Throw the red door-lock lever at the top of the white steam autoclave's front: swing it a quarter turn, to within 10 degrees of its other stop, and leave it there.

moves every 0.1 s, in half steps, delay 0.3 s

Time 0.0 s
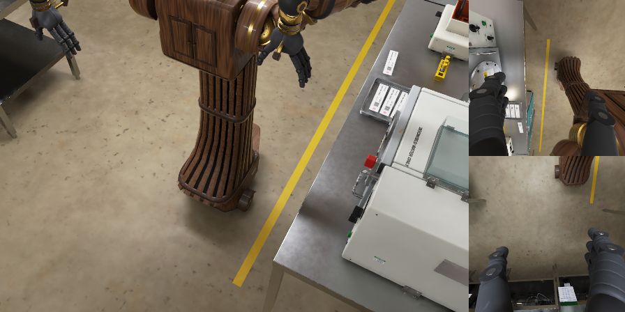C554 R356749546500600500588500453126t500425645i523574647m500574647r477574647e379662624 L542723491500600500412500547126t500576645i523426647m500426647r477426647e607687544

hold
R500502500 L500502500
R500510500e500510500 L500510500e500510500
R500520500e500522500 L500518500e498520501
R501528502e501530502 L500528500e499528503
R500536500e500536500 L500536500e500538500
R500544500e497542499 L501546502e504548495
R500552500e494546499 L501552502e509558489
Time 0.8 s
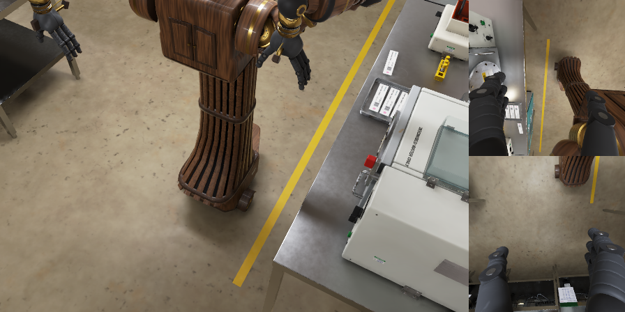C554 R356753546500600500588500453126t500425645i523574647m500574647r477574647e379665624 L542726491500600500412500547126t500576645i523426647m500426647r477426647e607690543

R500548500e496544501 L500546500e505550494
R500540500e500540500 L500540500e500540500
R501536502e501540502 L500538500e498538501
R501540502e501540502 L499540503e500542500
R500542500e500542500 L501542502e502542499
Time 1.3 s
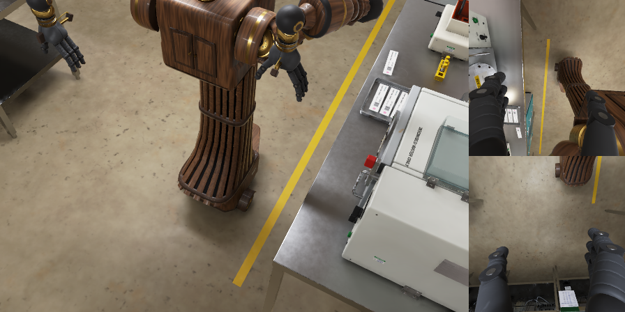C554 R356766546500600500588500453126t500425645i523574647m500574647r477574647e378678624 L542740491500600500412500547126t500576645i523426647m500426647r477426647e608705542

R500540500e500542500 L500540500e499540503
R500540500e500542500 L500540500e498540501
R500538500e501540502 L500538500e498538501
R501540502e500540500 L500540500e500542500
R501538502e500540500 L501538502e498540501
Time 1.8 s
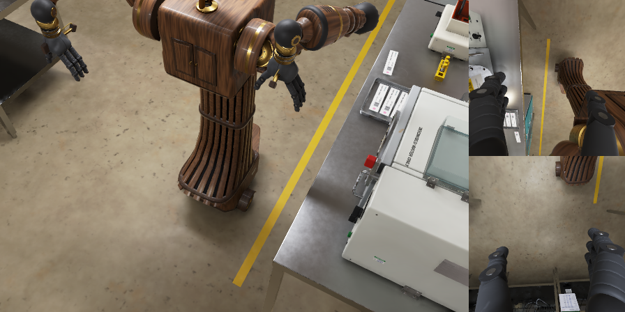C554 R356776546500600500588500453126t500425645i523574647m500574647r477574647e378687624 L542750491500600500412500547126t500576645i523426647m500426647r477426647e608714542

R500540500e500542500 L501540502e500542500
R500542500e500542500 L500542500e500542500
R500542500e500542500 L500542500e500542500
R500540500e500542500 L500540500e498540501
R500540500e500542500 L500540500e500542500
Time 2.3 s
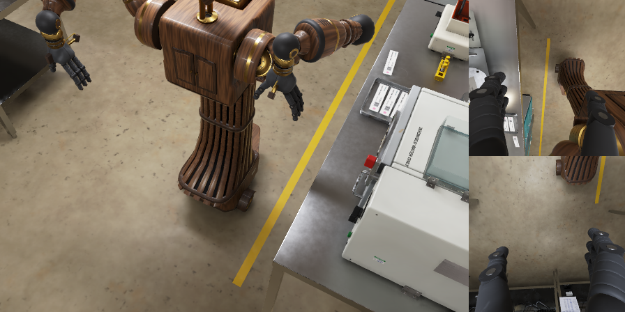C554 R356788546500600500588500453126t500425645i523574647m500574647r477574647e378698624 L543762492500600500412500547126t500576645i523426647m500426647r477426647e608725542

R500542500e500542500 L500542500e500542500
R500540500e500542500 L500540500e499540503
R500540500e500542500 L500540500e500540500
R501538502e501540502 L501540502e500540500
R501536502e503540501 L501536502e496536505
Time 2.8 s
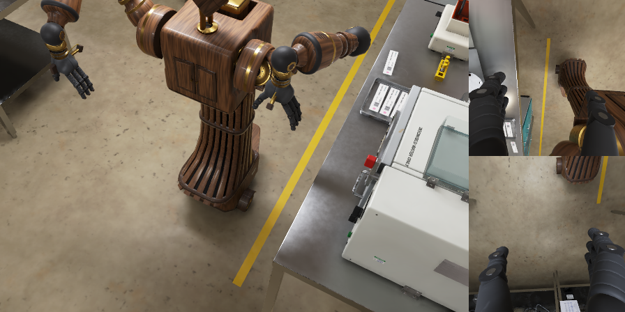C554 R356800546500600500588500453126t500425645i523574647m500574647r477574647e378712624 L542774491500600500412500547126t500576645i523426647m500426647r477426647e608739542

R500528500e506538501 L500528500e490524514
R500520500e506528501 L500520500e492516510
R498510501
hold
hold
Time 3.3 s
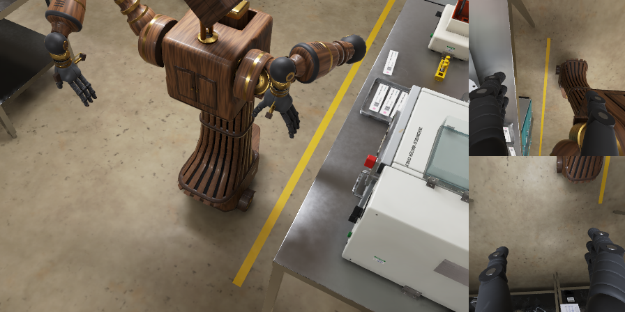C554 R356809546500600500588500453126t500425645i523574647m500574647r477574647e379722624 L542783491500600500412500547126t500576645i523426647m500426647r477426647e607747544

hold
hold
L507494496499504498500
L517486489497508495500
L532476473492514491500
